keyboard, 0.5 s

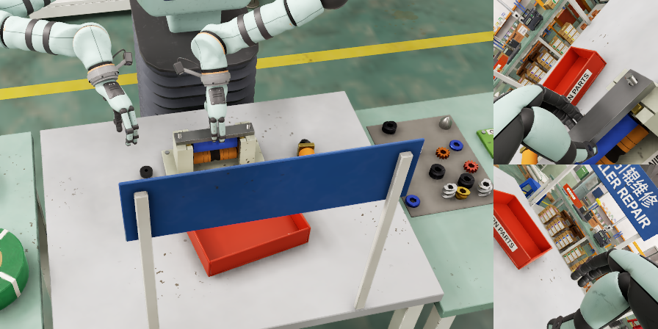R -207 1083 1068, 7 95 -30, 52 -29 -80, 55, tips 13 6 105, 18 73 106, 4 73 105. L -18 1160 1157, 0 100 -1, -24 1 97, 25, tips 13 -20 104, 18 -57 105, 3 -57 105. Base. Camera 1263, 4 74 67, 100 -5 0

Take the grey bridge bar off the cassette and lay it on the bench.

L> r12 x15
